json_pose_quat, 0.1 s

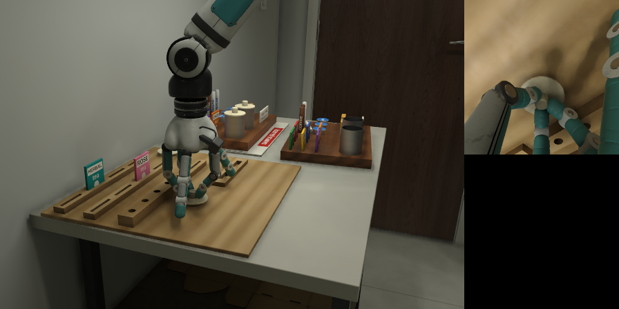R 633 185 834, 0 0 -100, 100 -6 0, 11, tips 0 -14 146, 103 -33 137, 8 11 146, -8 11 146, -103 -33 137. Base. Camera 292 881 1174, 33 -88 -33, -93 -36 1
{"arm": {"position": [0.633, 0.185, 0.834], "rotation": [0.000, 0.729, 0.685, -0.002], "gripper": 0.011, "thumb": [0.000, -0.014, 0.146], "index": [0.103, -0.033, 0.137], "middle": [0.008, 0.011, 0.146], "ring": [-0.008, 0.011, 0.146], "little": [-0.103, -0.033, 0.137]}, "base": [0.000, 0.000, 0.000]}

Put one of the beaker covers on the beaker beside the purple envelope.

{"arm": {"position": [0.632, 0.184, 0.841], "gripper": 0.000, "thumb": [0.000, -0.005, 0.141], "index": [0.099, -0.032, 0.140], "middle": [0.003, 0.004, 0.142], "ring": [-0.003, 0.005, 0.142], "little": [-0.096, -0.031, 0.141]}}
